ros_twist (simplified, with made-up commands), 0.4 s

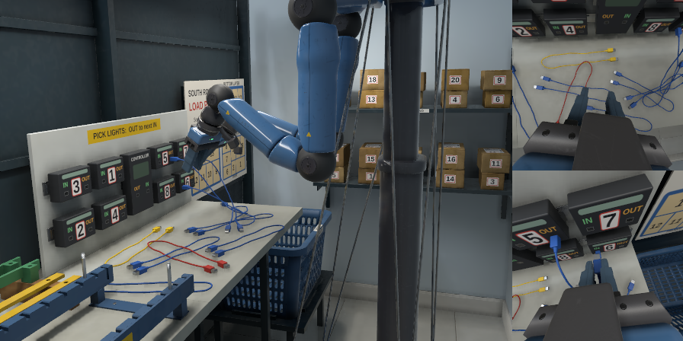R 595 -229 208, 72 -3 -69, -5 -100 0, 15. L 453 133 244, 48 -13 -87, -27 -96 0, 34. Base. Camera -189 1410 495, 33 -93 -19, -94 -33 -3

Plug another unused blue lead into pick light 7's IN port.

right_twist: {linear: {x: 0.057, y: 0.007, z: 0.030}, angular: {x: -0.01, y: -0.03, z: 0.07}}
right_gripper: {position: 0.000}
left_twist: {linear: {x: 0.000, y: 0.000, z: 0.000}, angular: {x: 0.00, y: 0.00, z: 0.00}}
left_gripper: {position: 0.034}
cmd_vel: {linear: {x: 0.000, y: 0.000}, angular: {z: 0.000}}
